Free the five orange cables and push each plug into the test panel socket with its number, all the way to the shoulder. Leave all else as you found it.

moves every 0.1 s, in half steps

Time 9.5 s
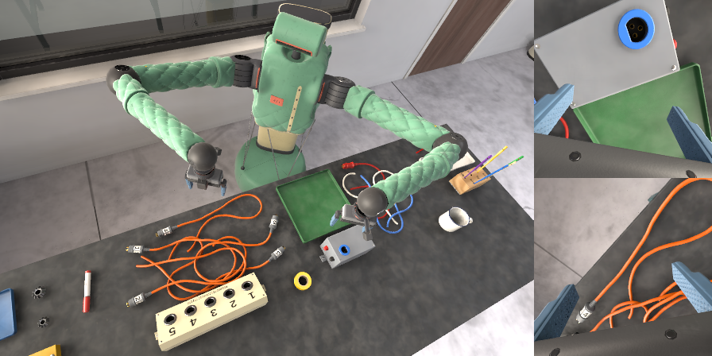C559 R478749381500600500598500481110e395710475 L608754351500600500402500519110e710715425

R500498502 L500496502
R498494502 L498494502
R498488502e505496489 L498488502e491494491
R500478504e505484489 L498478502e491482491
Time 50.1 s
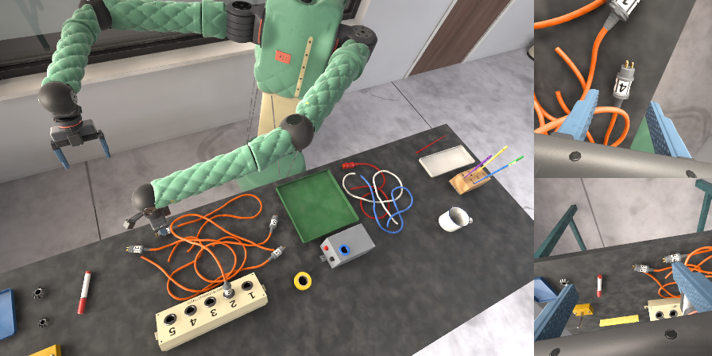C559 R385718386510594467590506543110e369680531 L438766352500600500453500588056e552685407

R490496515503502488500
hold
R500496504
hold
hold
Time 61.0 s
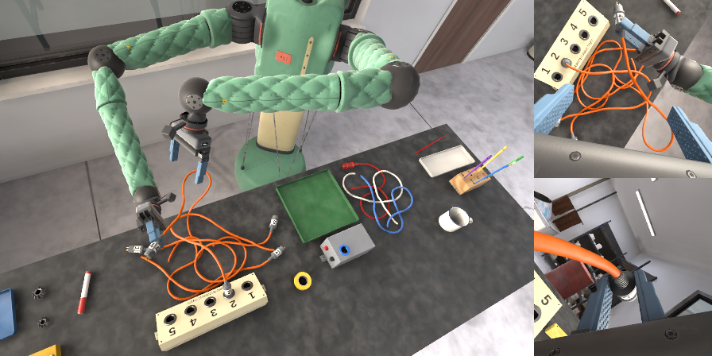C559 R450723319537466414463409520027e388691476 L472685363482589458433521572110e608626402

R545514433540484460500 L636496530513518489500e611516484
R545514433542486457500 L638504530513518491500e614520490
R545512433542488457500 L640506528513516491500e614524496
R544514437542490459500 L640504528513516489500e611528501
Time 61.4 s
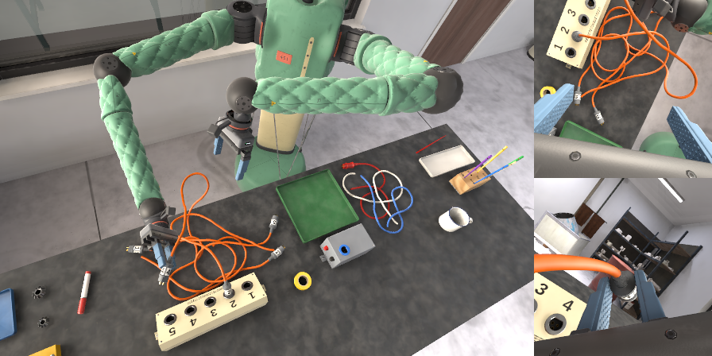C559 R459727304539481410436424488027e396689464 L501685369484593468445518581110e636627402

R542520437542492457500 L642504529515518488500e615530506
R535530448542496457500 L640504530515516490500e610530511
R528544461544498455500 L640504530513516491500e610532517
R521558474542500455500 L642504529513518489500e611534523
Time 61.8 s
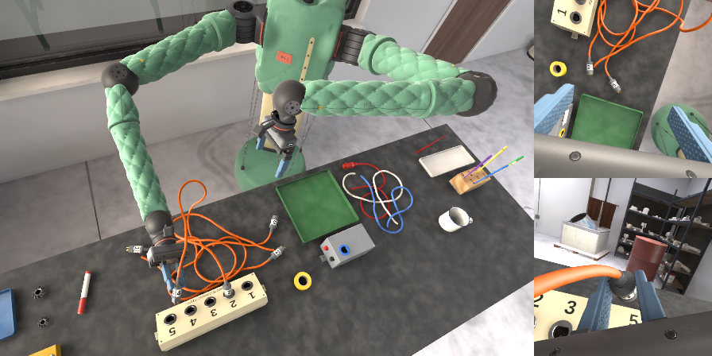C559 R466735291540496408417457465027e404689454 L531686375487597478457514589110e663631406

R512572485540502458500 L642506529513518489500e608536529
R509574493536502462500 L642504529513516491500e608538535
R506568497529502471500 L640504528513516491500e598538538
R506558499522502480500 L640504528513516489500e597540542
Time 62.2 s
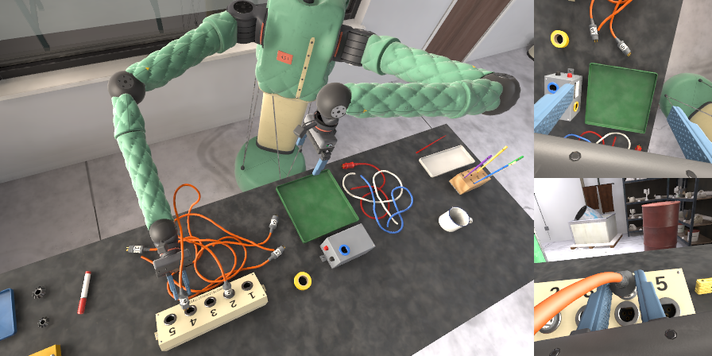C559 R468751289540509409409492459027e408695450 L561687380492599488470509595110e689637416

R504540502513502489500 L640504530513516489500e593542547
R504524504507502493500 L629502527513516491500e585540547
L613502524511514491500e569534543
L584502517507510493500e547526531
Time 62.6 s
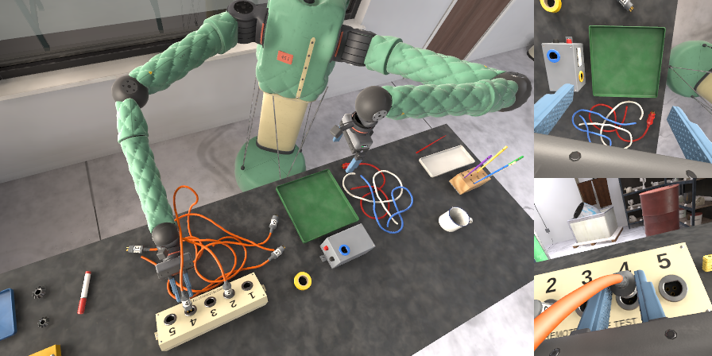C559 R469758288540512409408500460027e410697449 L588688386497600497481502598110e709644428

R500496502 L558502512506506495500
L531500507504504496500
L511500505
hold
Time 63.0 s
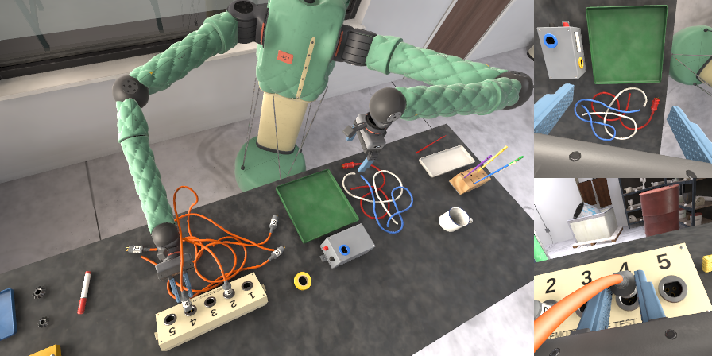C559 R469758288540512409408500460027e410697449 L597689387499600500485500599110e715647432

hold
L500496502
hold
hold
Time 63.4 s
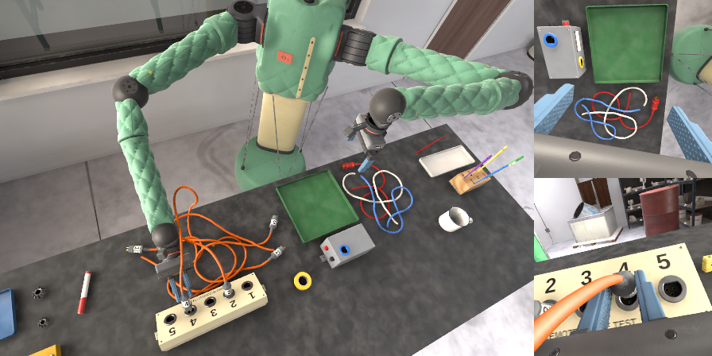C559 R469758288540512409408500460027e410697449 L597689387500600500485500599110e715647432

R502496504
hold
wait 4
R501500510506498501500
R502504516511496505500
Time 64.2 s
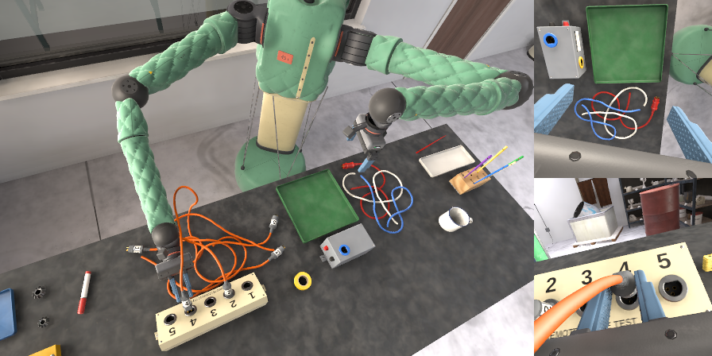C559 R469758289540514409409500460027e410696449 L597689387500600500485500599110e715647432

R501506512
R504510504
R506510497
R506508495
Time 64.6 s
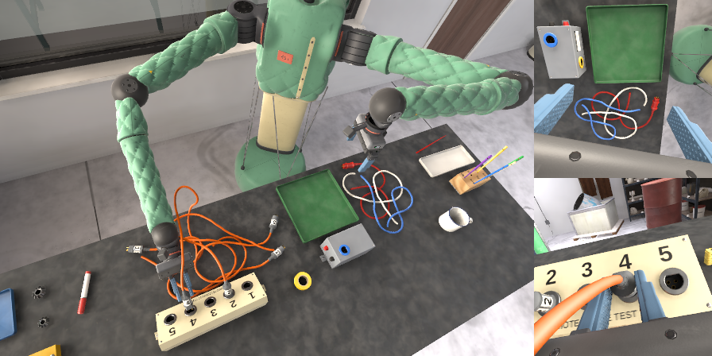C559 R469760289541517410409500458027e411696448 L597689387500600500485500599110e715647432

R504506498
R504506498
R504508496
R504508496 L498498502
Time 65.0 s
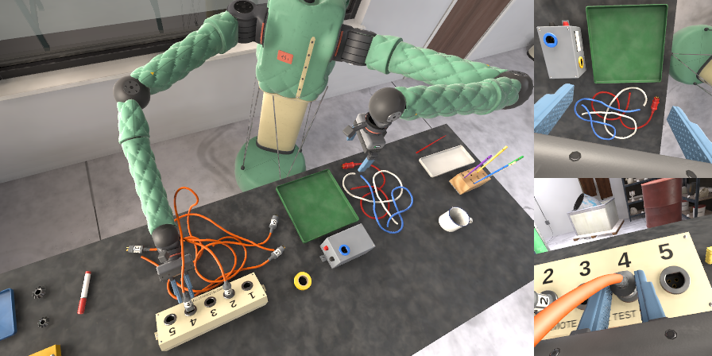C559 R470762288541517410409500458027e412697447 L597689387500600500485500599110e715647432

R505506493
R505502491
R509508489
R511512487
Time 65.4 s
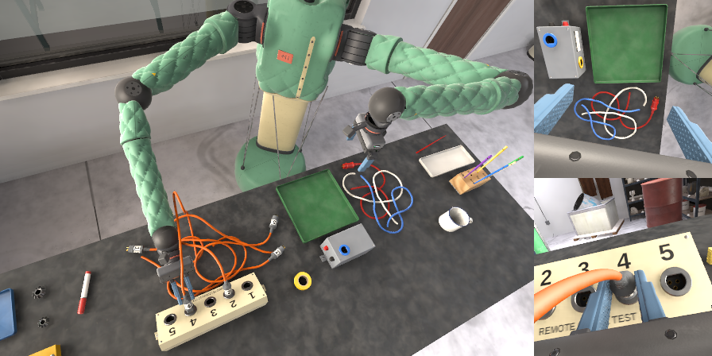C559 R470762287541517410409500458027e414697445 L597689387500600500485500599110e714647432

R511514487
R511516489
R511514491
R509516491
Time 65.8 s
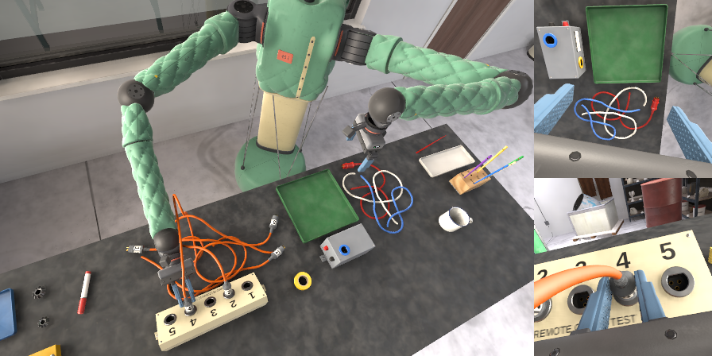C559 R471763285541516410409500459027e415698444 L597689387500600500485500599110e714647431

R509516491
R509514491
hold
R509514491
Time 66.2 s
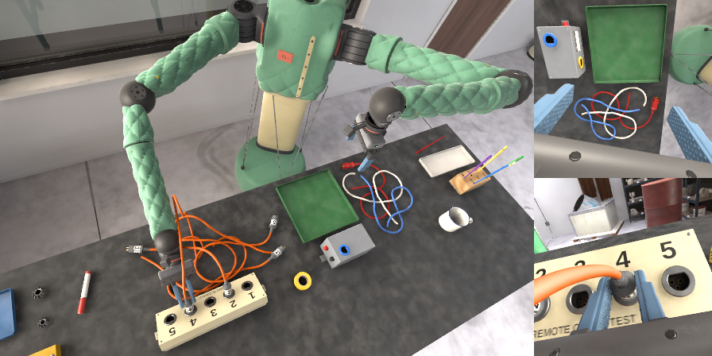C559 R471764285541516410409500458027e416699443 L597689388500600500485500599110e714647431

hold
hold
R506502499504500502500
R503490506
R503488508
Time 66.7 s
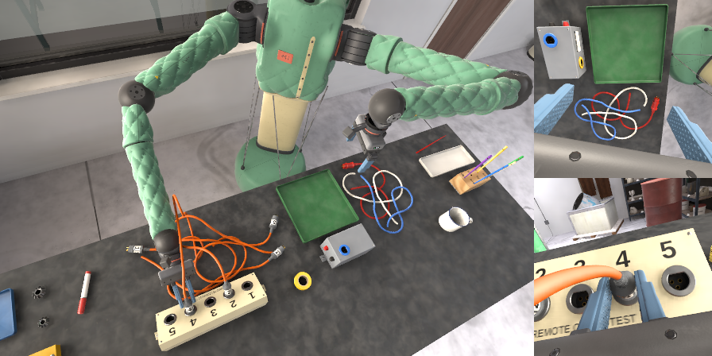C559 R471764285541517410409500458027e415698444 L597689387500600500484500599110e714647431

L501494508500500500500
R507488505
L501494508
R505488506498500500519
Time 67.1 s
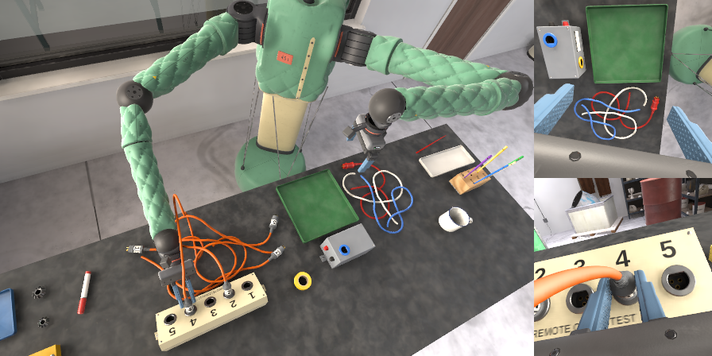C559 R471764285541518410409500459027e415698445 L597689387500600500485500599110e715647432

hold
hold
L498498504
L498498502
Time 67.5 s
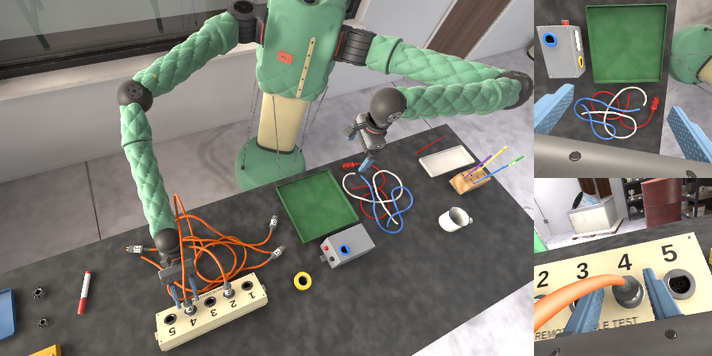C559 R471762285541518410409500459046e414698445 L597688387500600500485500599110e715647432

R500502504
hold
hold
R499496508
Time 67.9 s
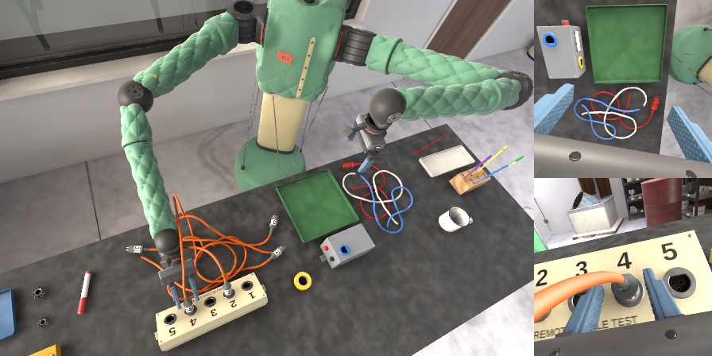C559 R471763285541518410409500458046e415698445 L597689387500600500485500599110e715647432

R494490521
R489486533
R483482546498500502500
R479480552497498506500
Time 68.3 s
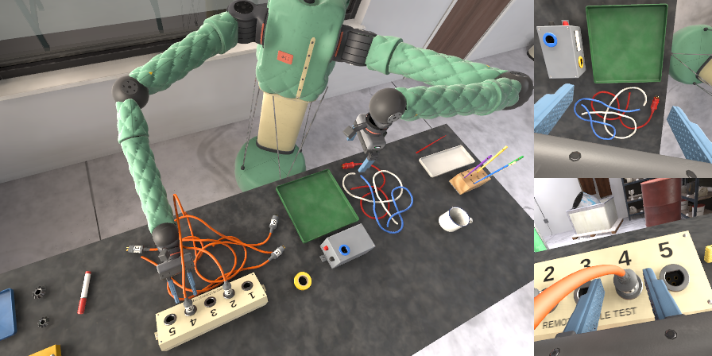C559 R469761290541518410409499459046e409697450 L597689387500600500484500599110e715647432

R479476552492496517500e473484527
R481474548487494530500 L498498502
R484474542480490542500
R486472538475488553500
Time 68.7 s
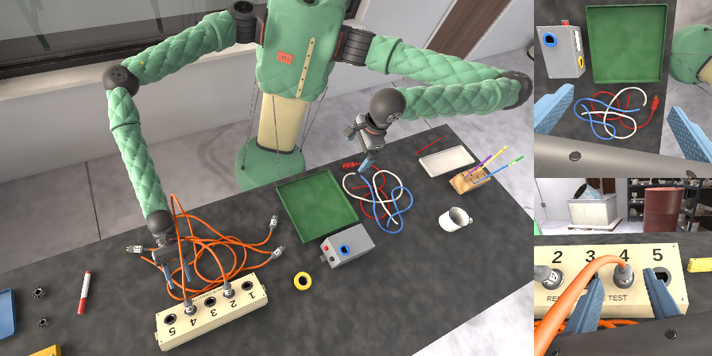C559 R464756300541518410414475456046e401693458 L597689387500600500484500599110e715647432

R487472533474488557500e491476509
R487472533472488559500e494468505
R496470535472486559500
R500474540472484563500
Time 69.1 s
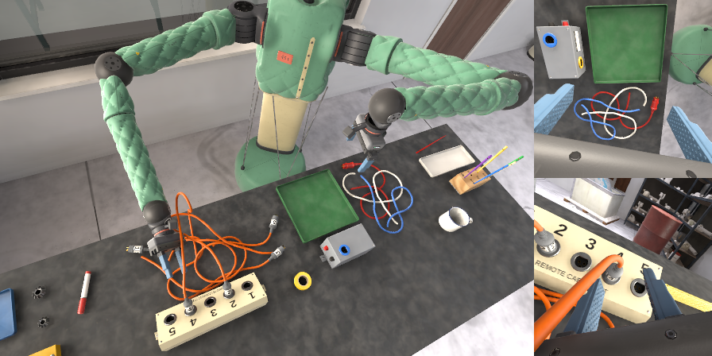C559 R461751306541518411439433458046e397685463 L597689387500600500485500599110e715647432

R511476543476482563500
R521480548478480561500e500460502
R531480551480478560500e504450500
R538482552482478558500
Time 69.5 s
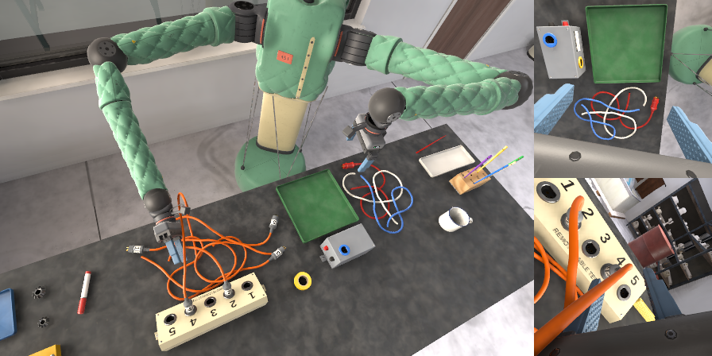C559 R465747316545523414483407467046e394674467 L597689387500600500484500599110e715647432

R537484548485480552500e504468500
R533488543488482543500e502480502
R523490532491488533500e504490498
R516492520494492521500e505498493
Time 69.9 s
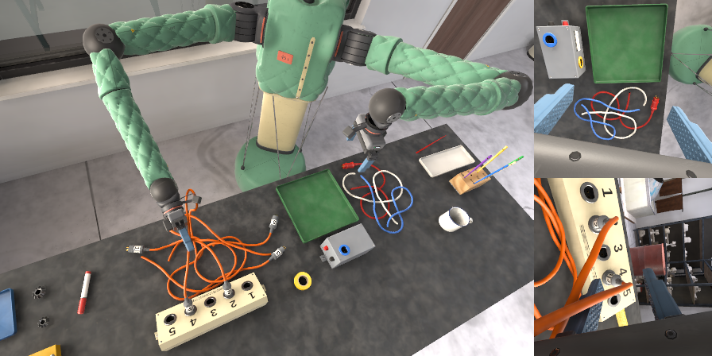C559 R471745324546530417518405476046e394665468 L597689387500600500484500599110e715647432

R509494513e503506494
R505496510500498502500e501516494
Re501524492
hold
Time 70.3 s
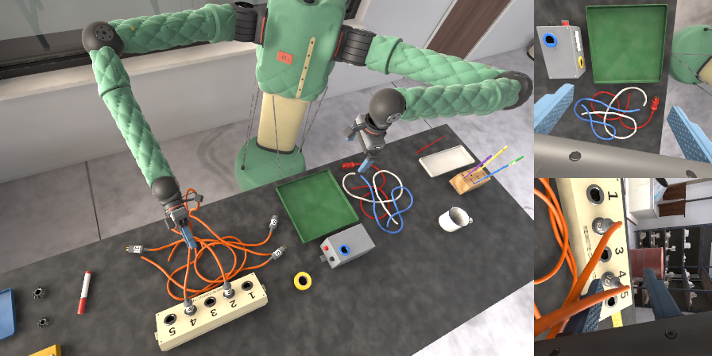C559 R472745325547531417523405478046e395663468 L597689387500600500485500599110e715647432

R501496506500502500510
R492498503500510498500
R484498500502520498500e537458466
R477498496502530500500e546450459
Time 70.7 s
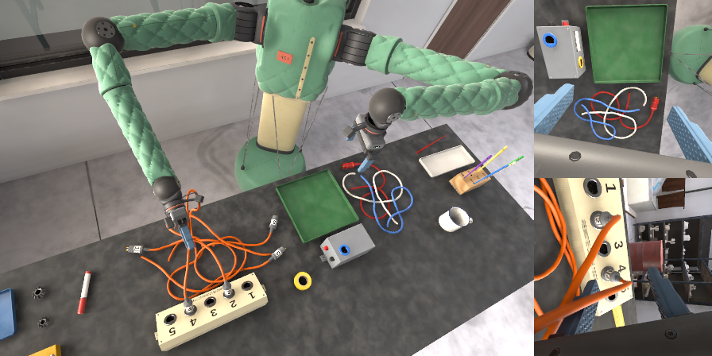C559 R470745325541531414521405476056e398656466 L597689387500600500484500599110e715647432

R471498493500536500500e550454457
R465500492500538500500e548468457
R465502494502536500500e542478461
R473502495502528500500e533494466
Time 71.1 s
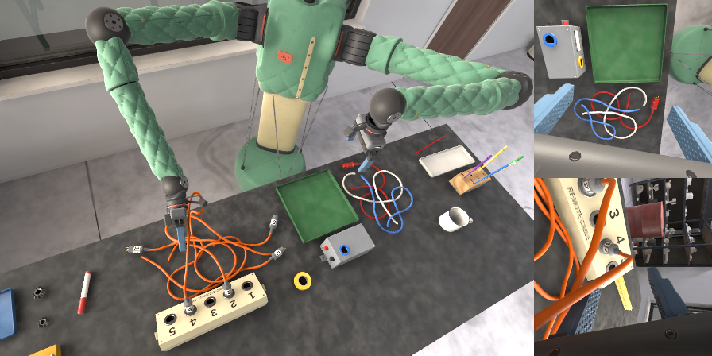C559 R463746323517531407514405471056e406646460 L597689387500600500485500599110e715647432

R484498498500518500500
R490500501500510498500
L498496504
R498498502498502500500
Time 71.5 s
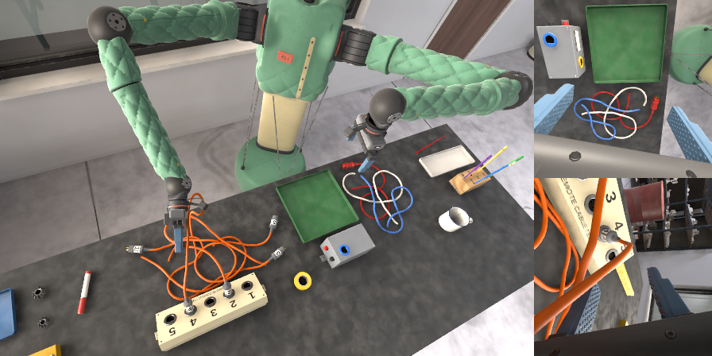C559 R461746322510532406511405469056e408645459 L597689387500600500484500599110e715647432

hold
hold
R500496502
hold
R498496502
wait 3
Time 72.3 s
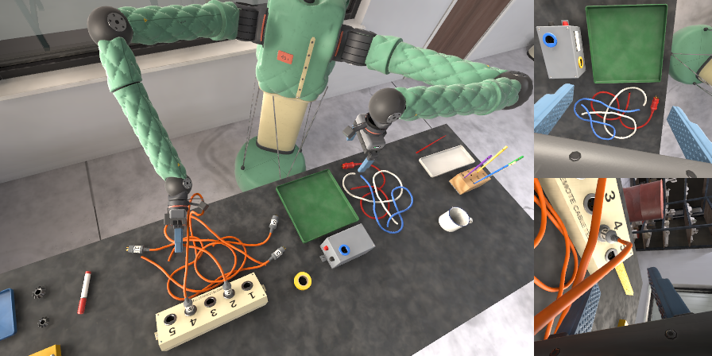C559 R461746322509531405511405470056e408645459 L597689387500600500485500599110e715647432

R498472502500498500500e487516507
R498446502500496502500e470522523
R505424506504488502500e471502533
R521414508506478501500e489472527
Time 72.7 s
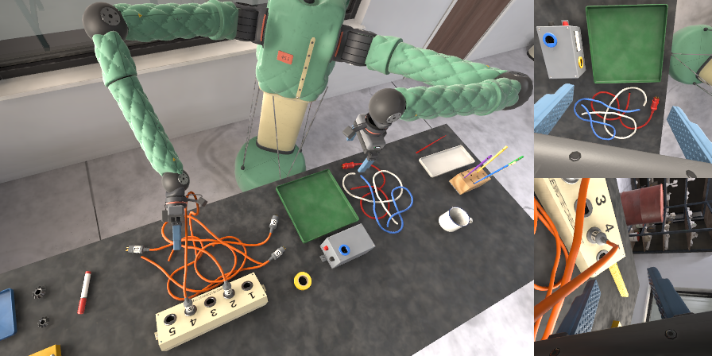C559 R461737322513533406513406469056e403644465 L597689387500600500484500599110e715647432

R547412511512466503500e504462516
R572426515519458504500e513464505
R596446518526452503500e531466485
R611464523533450505500
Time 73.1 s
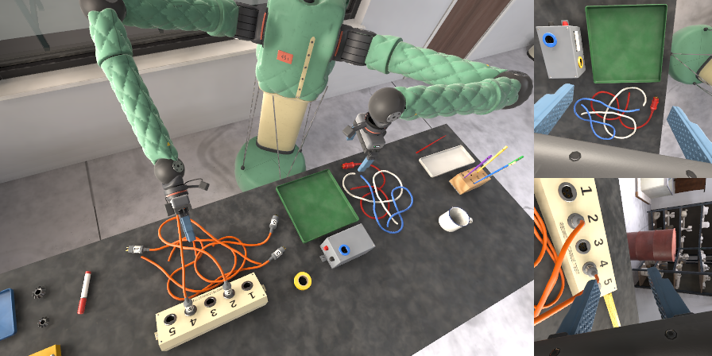C559 R473722325534542416524410464056e405633469 L597689387500600500484500599110e715647432

R612478531539452510500
R603486540544456516500e577454446 L500496502
R585488547547462525500e583456445
R562490550548470533500e577468450
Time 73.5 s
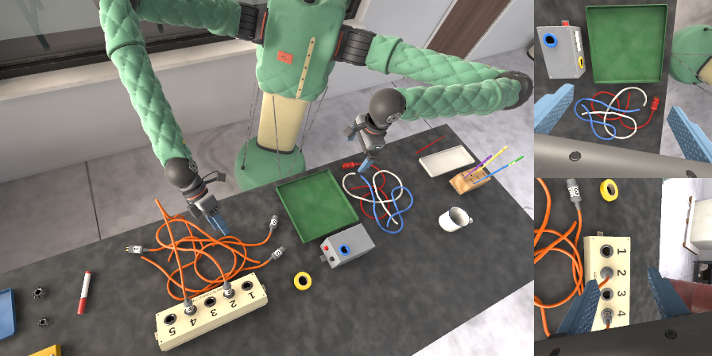C559 R497718333552571453550430449056e420621462 L597689387500600500485500599110e714647432

R537488550546480539500e577472452
R517482548545486546500e576478454
R507482546543490546500e565494453
R508486541539494542500e553516448 L496498502
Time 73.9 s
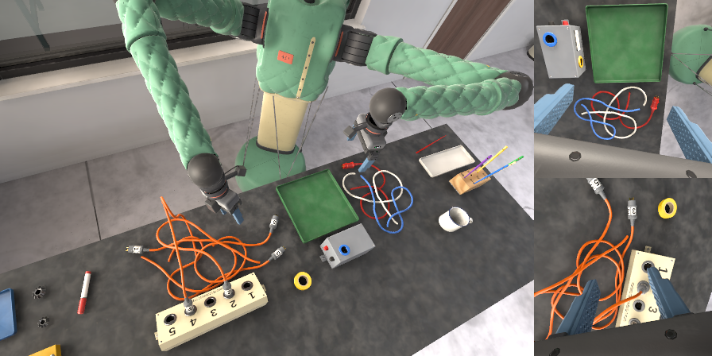C559 R503715342533593483571463440056e433613456 L597689387500600500484500599110e715647432

R528498541537492530500e542544437
R551518545540488518500e535568428
R575540544540484502500e540582421
R593558545541480490500e550590418
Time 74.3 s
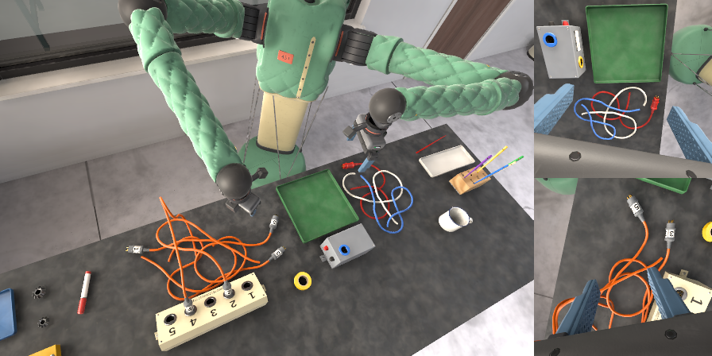C559 R514718351516597516581496441056e440622445 L597689387500600500484500599110e714647431

R593574545543480484500e554604416
R582584538542480482500e554616418
R572598533542480480500e558632420
R561608528542480480500e564646423
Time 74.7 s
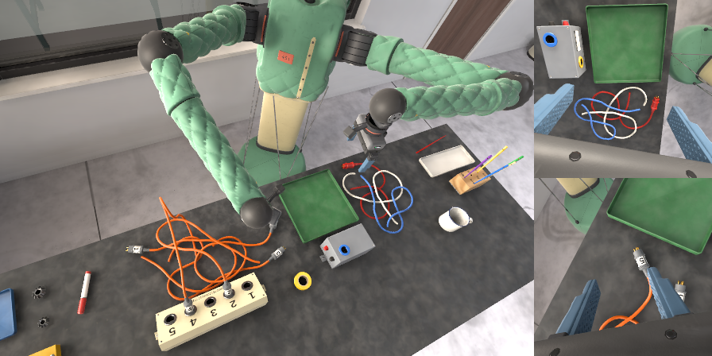C559 R533737359523584549589502455056e450644429 L597689387500600500484500599110e714647432

R547612523538482480500e565650433
R536610520534482482500e569646445
R524600516527486487500e566630457
R517588512519490490500e559614468
